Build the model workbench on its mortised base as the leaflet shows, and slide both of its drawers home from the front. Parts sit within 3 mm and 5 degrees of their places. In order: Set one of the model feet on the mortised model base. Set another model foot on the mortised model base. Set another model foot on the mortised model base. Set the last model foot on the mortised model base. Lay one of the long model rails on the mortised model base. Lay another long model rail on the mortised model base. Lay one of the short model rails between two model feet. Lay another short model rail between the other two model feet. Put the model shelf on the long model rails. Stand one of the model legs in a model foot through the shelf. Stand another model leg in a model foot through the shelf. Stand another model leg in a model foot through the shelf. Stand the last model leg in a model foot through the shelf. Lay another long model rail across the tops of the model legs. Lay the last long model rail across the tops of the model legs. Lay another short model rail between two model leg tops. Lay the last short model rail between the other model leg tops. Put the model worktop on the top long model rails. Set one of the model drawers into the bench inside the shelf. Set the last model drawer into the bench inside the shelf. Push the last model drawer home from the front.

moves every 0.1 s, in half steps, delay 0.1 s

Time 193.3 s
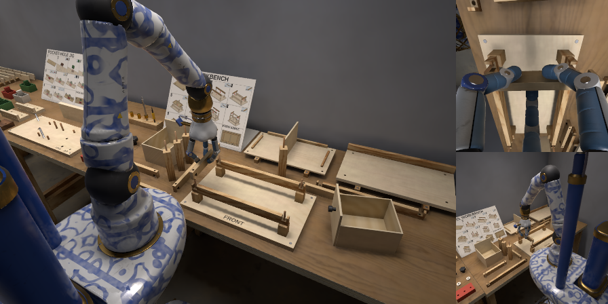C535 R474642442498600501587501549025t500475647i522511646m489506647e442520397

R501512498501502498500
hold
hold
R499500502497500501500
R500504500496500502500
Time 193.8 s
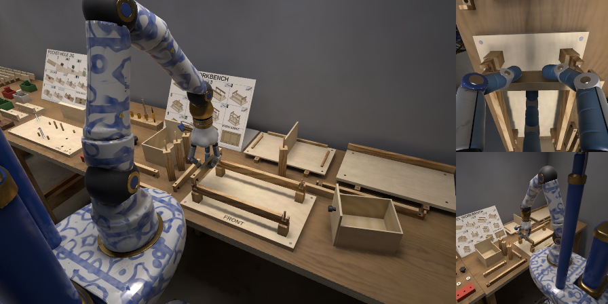C535 R474644441499600501588501548025t500475647i522511646m489506647e443520398

R502506501
R502508501499500502500
R500508500
R498508499
R498510499
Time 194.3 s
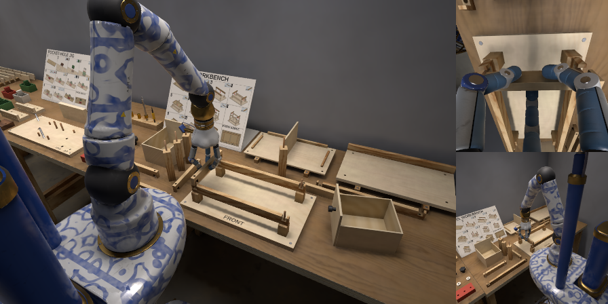C535 R474646442498600500588502548025t500475647i522511646m489506647e444521401

R500510500
hold
hold
hold
R500518500
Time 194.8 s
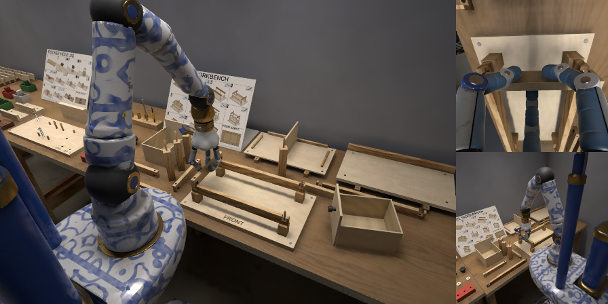C535 R474647442498600500588502548025t500475647i522511646m489506647e444522402

R500534500
R500534500e506514530
R500524500e502512523
R500512500
R500504500
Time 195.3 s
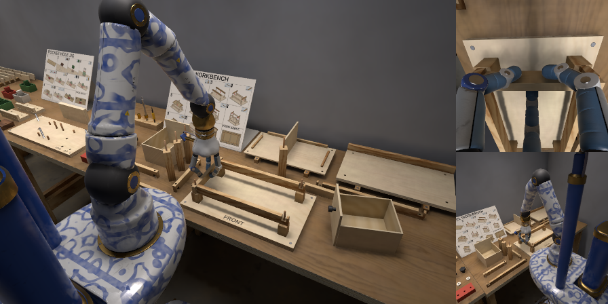C535 R474654442498600499588502548025t500475647i522511646m489506647e446525407

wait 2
Ri499501500m503498499
Rt500499500i499500500m500499500
Ri501501500m499500500
Rt500498500i502501500m499501500
Rt500497500i503502500m498501500
Rt500497500i503502500m498502500
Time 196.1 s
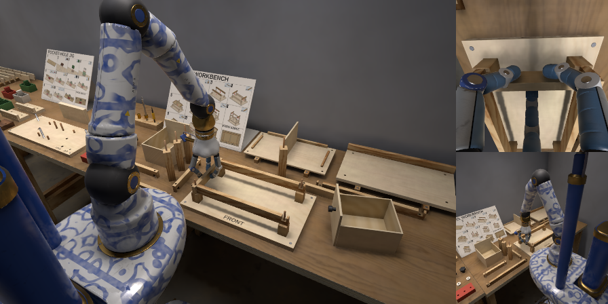C535 R474654442498600500588502548029t500473647i524512646m487507647e446525407

hold
Rt500501500i499501500m494503500
Rt500502500i497500500m491505500
hold
hold
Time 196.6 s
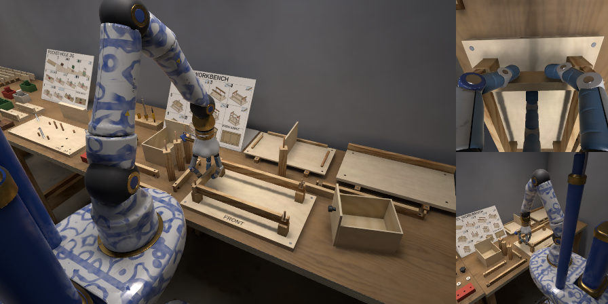C535 R474654442498600500588502548036t500473647i524513647m479512647e446525407

R500478500t500501500i499500500m501500499
R493452503500504500500t500505498i495498498m507496497
R475428512502516501500t500509496i489494495m513492494
R454414522501528503500t500513495i483491492m517490492
R437410530501540506500i487493494m512493494
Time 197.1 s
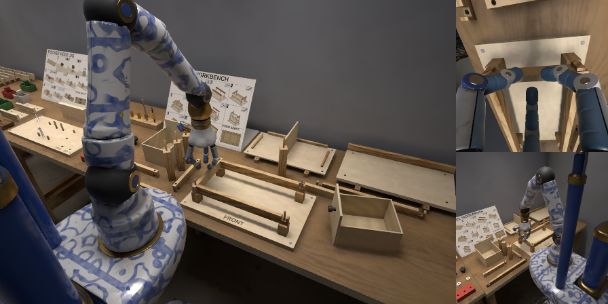C535 R469641444497600501592502539015t500482643i514508642m489506642e439519397

R425414534500550507500t500494503i507504504m490506504
R417420539499556509500
R411428544499558509500t500491504m487508506
R403446549498562511500
R397468552499568512500
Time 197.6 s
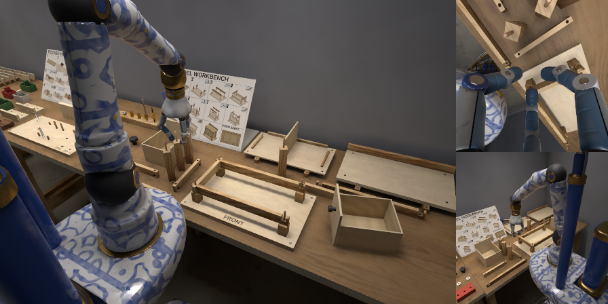C535 R447621454492600503599508490030t500476646i520511646m480512646e434516386

R394498552498570513500
R397526547498566513500
R409560543498558511500
R423584538498550511500
R433598532498544511500
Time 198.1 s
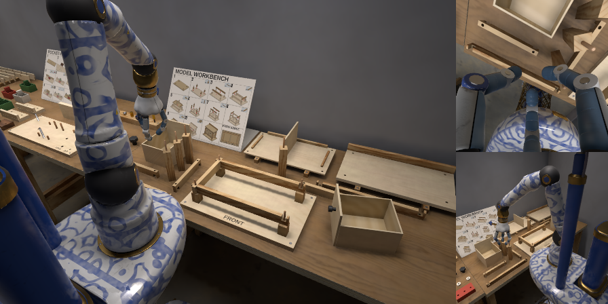C535 R422630466486599507577515439031t500476647i520512646m480512646e428519397

R438602529499540509500
R441602528497538508500
R445598526497538508500
R459580518500528507500
R475556512502518504500
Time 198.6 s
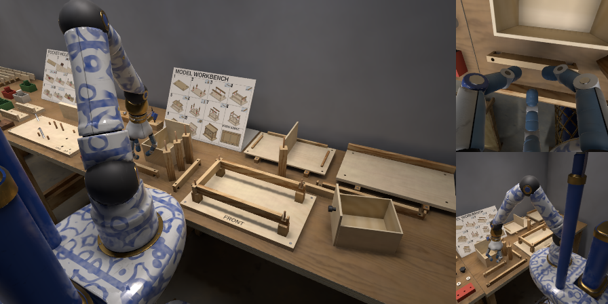C535 R408655473482598508552517416031t500476647i521512646m480512646e420530417

R489530505
hold
hold
hold
R500524500
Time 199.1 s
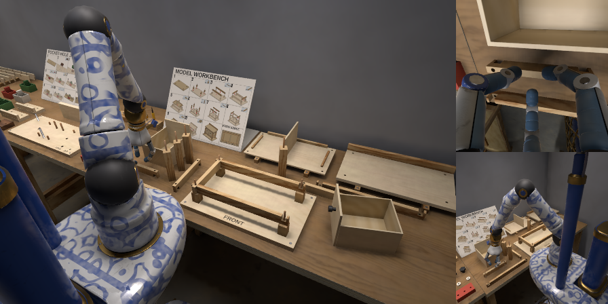C535 R406659474482598510549518415031t500476647i521512646m480512646e420532420

R500546500
R499548497
R497536493
R499518494
R498506499
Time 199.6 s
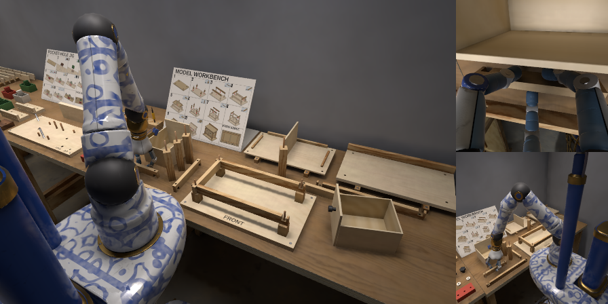C535 R406668473482598510549518415031t500476647i521512646m480512646e421537426

R500500500
hold
Rm504497501
hold
hold
Rm506497499
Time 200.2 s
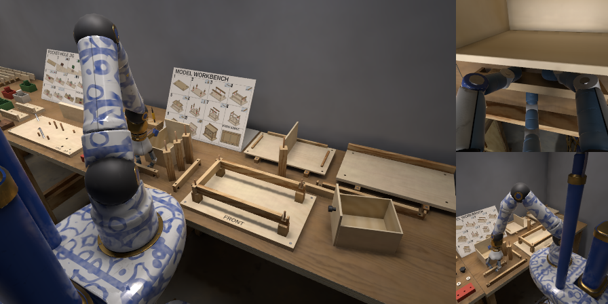C535 R406668473482598510549518415029t500476647i521512646m483510647e421537426

Rm506496498
Rm507496498
Rm506496498
Rm506497498
Rm507496498
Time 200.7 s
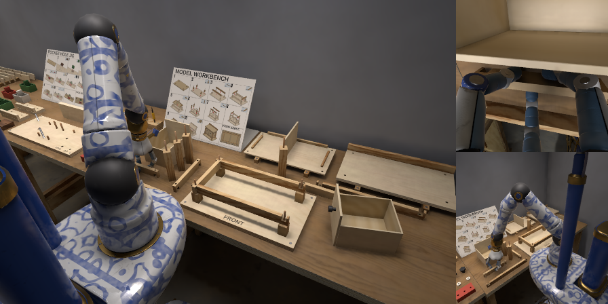C535 R406668473482598510549518415025t500476647i521511646m488507647e421537426

hold
hold
R500472500i498502500
R500442500m505497497
R498420499
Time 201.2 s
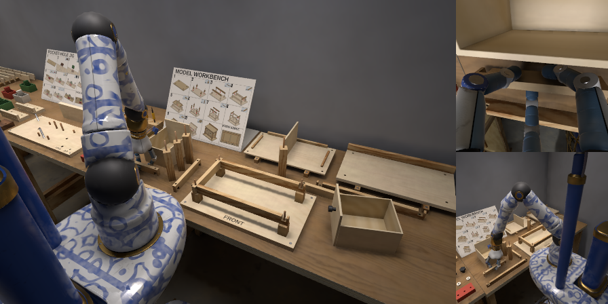C535 R406663473482598510549518415025t500475647i522511647m489506647e420533422

R500410500
R500408500
R500406500
R501404498497500501500
R507398497497498501500
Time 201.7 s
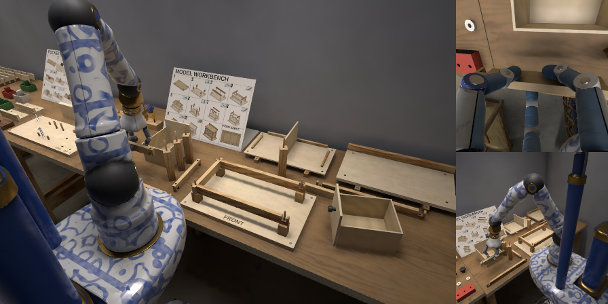C535 R406638473481598510549518415025t500475647i522511647m489506647e420523406

R520392492498494499500
R538396482499488497500
R568422466499478497500
R594454452498468496500
R611480444498462496500
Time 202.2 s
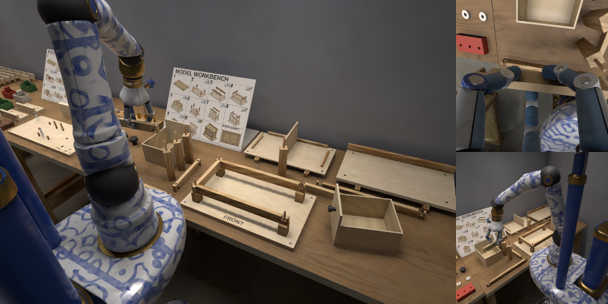C535 R419616466482598508562518423025t500475647i522511647m489506647e428517389

R615496442499460494500
R618504441499460494500
R619508440498460496500
R617512438498460496500
R618516441499460497500
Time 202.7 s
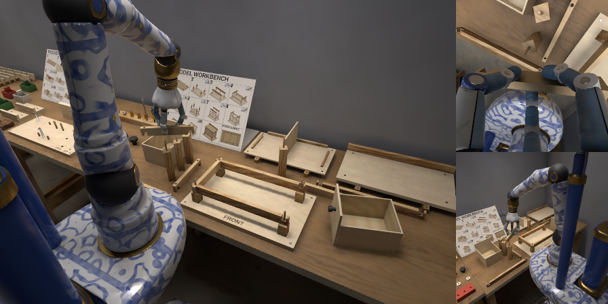C535 R452617449483599501587516453025t500475647i522511647m489506647e434516384

R616520440499460497500
R616524440498460496500
R615526442498462496500
R615526442498462499500
R618524441498460499500
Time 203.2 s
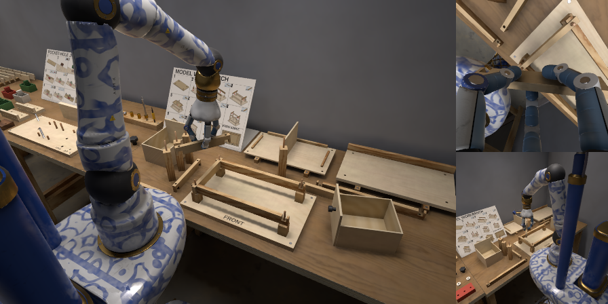C535 R479623436484599496597515482025t500475647i522511647m489506647e440517390

R616524440498460499500
R616526440498462499500
R619526440498462499500
R616526440498460499500
R616526440497460501500e571538537
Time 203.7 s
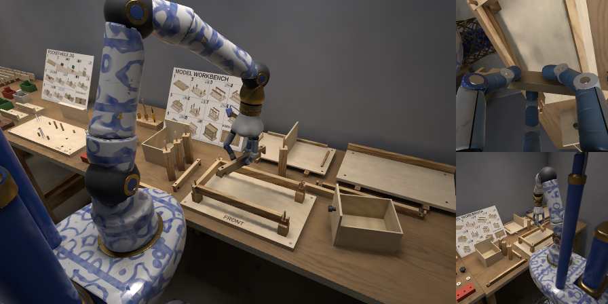C535 R510629421485598490597516516025t500475647i522511647m489506647e455524401

R616524440499460502500e576544531
R615526442499462502500e579546518
R603534446499466502500
R585540455497472501500
R551550474498482499500
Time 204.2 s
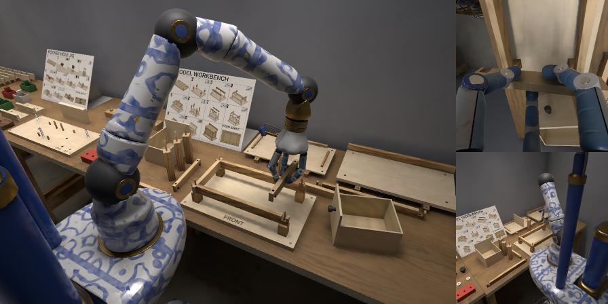C535 R537637407486598485587519545025t500475647i522511647m489506647e475536406

R522552488
R505536496
R501514498501498498500
hold
hold
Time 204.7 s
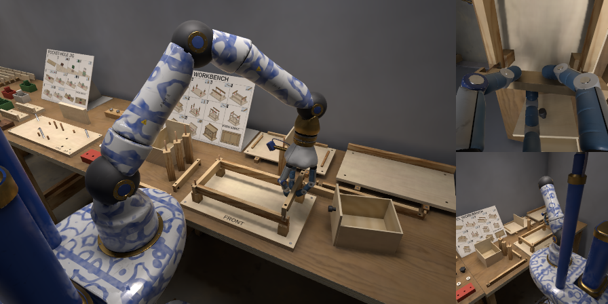C535 R540644405487598485585519549025t500475647i522511647m489506647e479540407

R500502500498502499500
R500504500
R501508498
R501510498
R500510500
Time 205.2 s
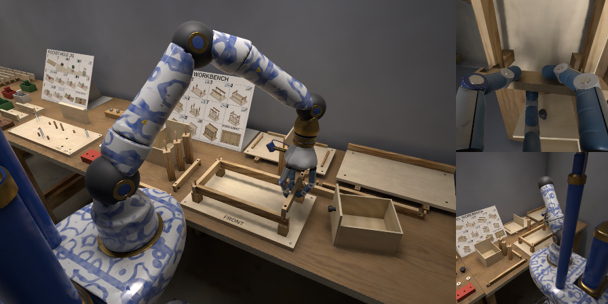C535 R540645405488598484586519548025t500475647i522511647m489506647e479540408

R500508500
R500508500
R500508500
hold
hold
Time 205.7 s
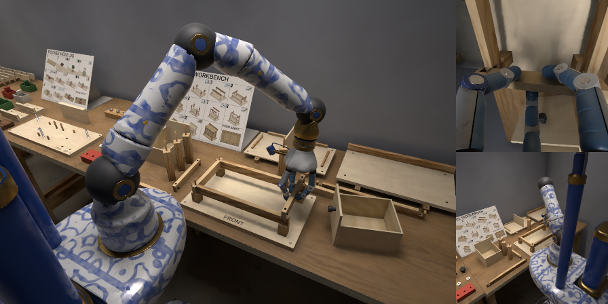C535 R540647405488598484586519548025t500475647i522511647m489506647e480541408

hold
R500518500
R500534500
R500536500
R500526500
hold
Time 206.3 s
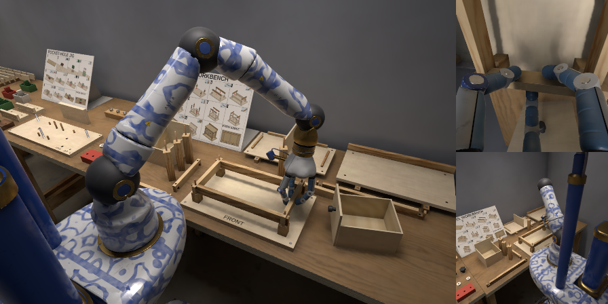C535 R540653405488598484586519548025t500475647i522511647m489506647e483544409

hold
R500500500
hold
hold
hold
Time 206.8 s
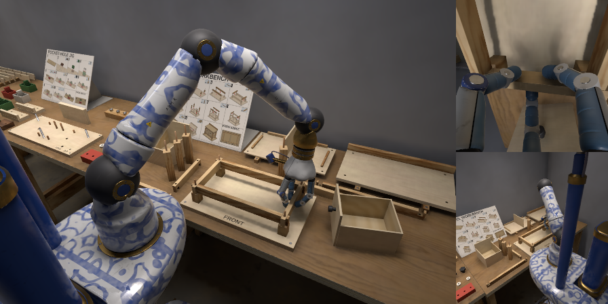C535 R540654405488598484586519548025t500475647i522511647m489506647e483545410

Ri499501500m503498499
Ri499500500m501500500
Rt500499500i501501500m499501500
Rt500498500i502501500m499501500
Rt500497500i503502500m498501499
Rt500496500i503502500m498501500
Rm498501500
Rt500499500i500501500m494503500
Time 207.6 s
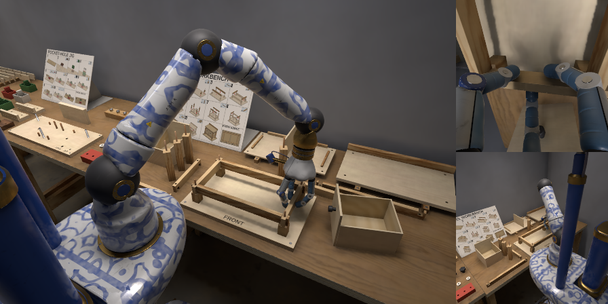C535 R540655405488598484586519548032t500472647i525513647m486508647e483545410

Rt500503500i498500500m491505500
Ri497500500
hold
hold
hold
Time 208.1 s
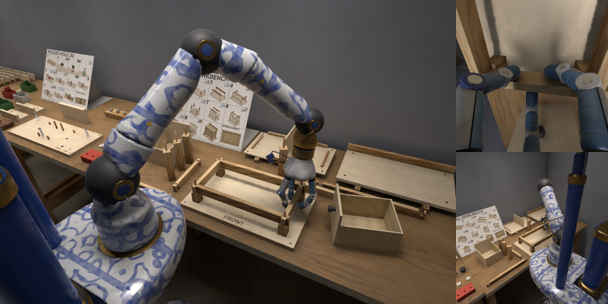C535 R540655405488598484586519548036t500474647i523513647m478513647e483545410

R497474501t500502499i497499499m503498499
R497446505t500506498i493496497m508495497
R501424524504500498500t500510497i488493495m513493495
R506416552508500496500t500510496i488493494m513493494
R513420583513500492500t500497501i504502502m495503502
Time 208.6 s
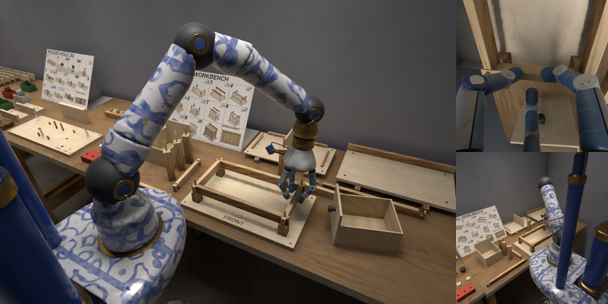C535 R540643409489598486586516548018t500481645i515509643m486508644e477538407

R514430605517500489500t500493503
R516436614519500489500
R517438616519500489500
R516442618519500489500
R516450621520498487500
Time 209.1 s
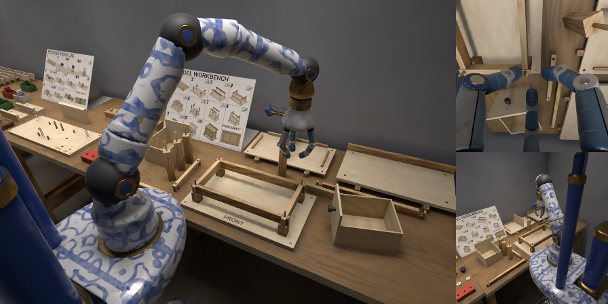C535 R544625437499600501587501549031t500476647i520512646m480512646e473537410

R517464626522498488500
R517482626523500487500
R518514625523500487500e507536540
R516542621522500485500
R517564612520500487500
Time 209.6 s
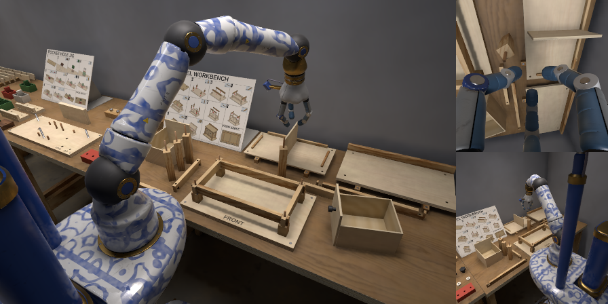C535 R548621470509598519586483548032t500476647i521512646m479512646e474545419

R516572599518500488500
R512564573514500490500
R506548545509500494500
R504524519507500497500
hold
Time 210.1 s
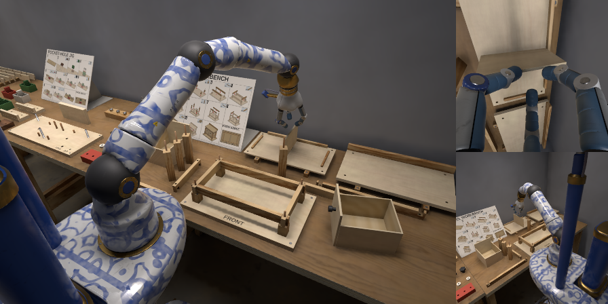C535 R551635490516594529584472546032t500476647i521512646m479512646e478555426

R500502500
hold
hold
hold
R501518498
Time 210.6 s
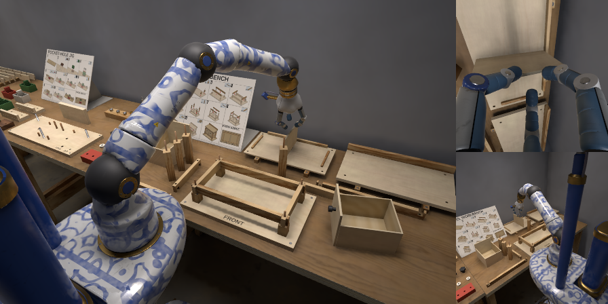C535 R551636490516594530584471545032t500476647i521512646m479512646e477555426

R501536498
R504544498
R505542496
R505536496
R505526496
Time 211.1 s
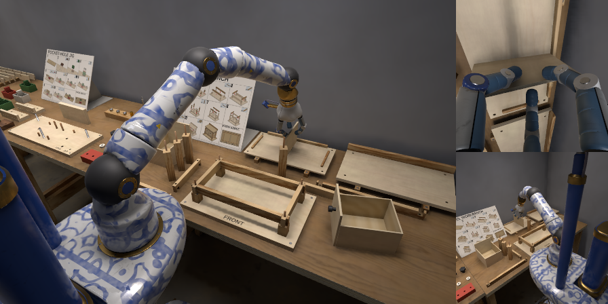C535 R552646490516594530584471545032t500476647i521512646m479512646e480559427

R504514498
hold
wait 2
Rm508496500
Rm512493496
Rm512493495
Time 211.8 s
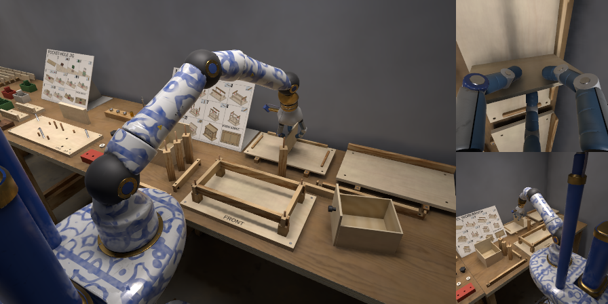C535 R553647490516594530584471545029t500476647i521512646m482510647e480560427

Rm513493494
Rm511494495
Rm510494495
Rm511493494
Ri499501500
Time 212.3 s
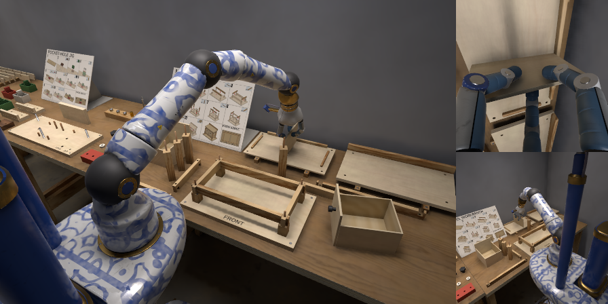C535 R553647490516594530584471545020t500476647i522511646m495503642e480560427

hold
Rt500502499i498501500
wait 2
R498472499
R498444499
R500420500
R500410500
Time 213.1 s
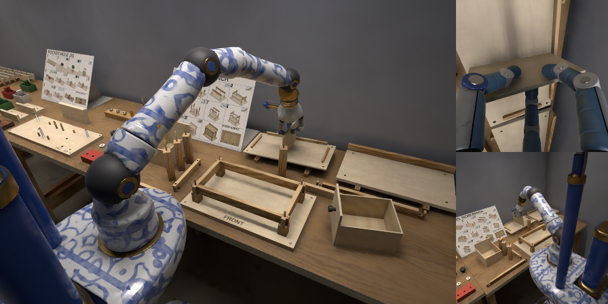C535 R552640490516594530584471545020t500475647i523510647m496502642e479556426

R500404500
R499406497
R498400496
R495392489
R483398475
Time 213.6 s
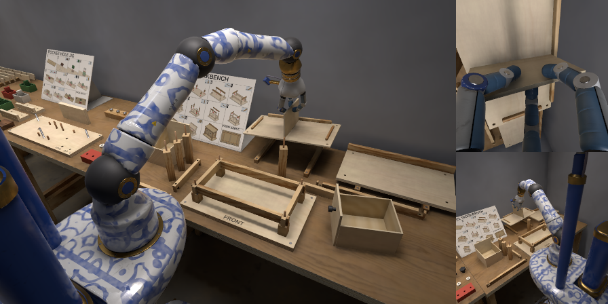C535 R552615489516594530584471545020t500475647i523510647m496502642e476549422

R471414457
R453442430
R438470409
R429488398e422418429
R428496395e426430427
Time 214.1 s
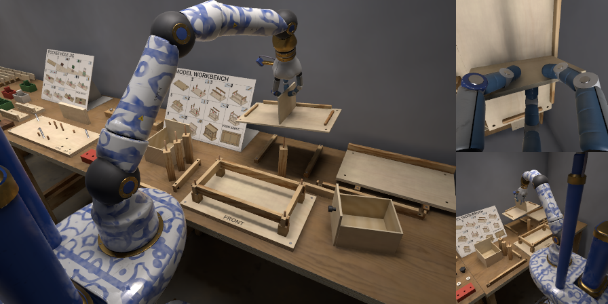C535 R540600470517594531584470545020t500475647i523510647m496502642e461529407

R428498395
R428498395
R430502396
R430510396
R434532401
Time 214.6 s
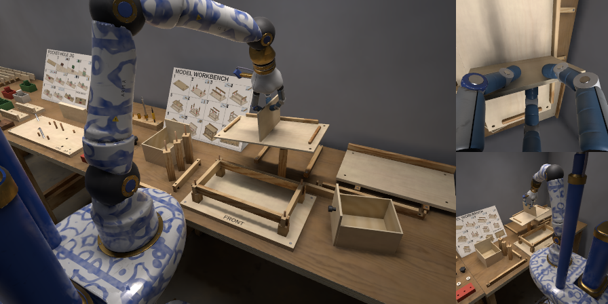C535 R523600445517593531584470545020t500475647i523510647m496501642e444516383

R439554412
R449576425
R457584438
R471574457
R483554475
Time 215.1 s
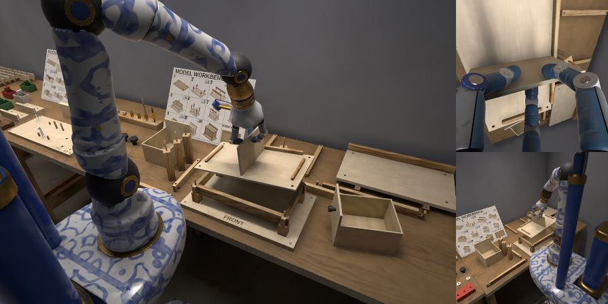C535 R509617425517594531584470545020t500475647i523510647m496501642e439515373

R493528488
hold
R499498497
hold
hold
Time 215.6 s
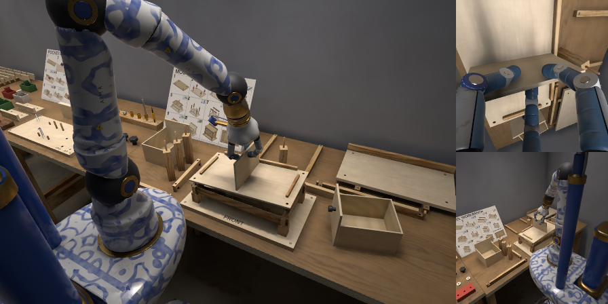C535 R508623423516594530584471546020t500474647i523510647m496501642e440515374

R503498499508502503500
R503496499514504504500
R501496498511504502500
hold
hold
